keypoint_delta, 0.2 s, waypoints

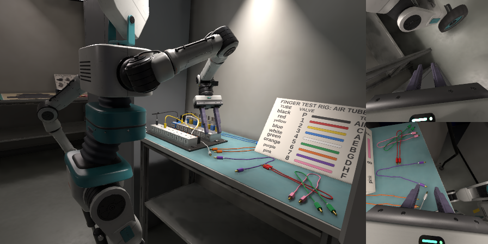R 146 239 934, 17 84 -52, -96 3 -27, 49. L -468 694 1182, 51 85 13, -84 52 -16, 30. Base. Camera 1207, 1 21 98, 100 -5 0

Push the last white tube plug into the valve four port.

R504541516497489475487486480 L500500500500500500500500500 B500500500
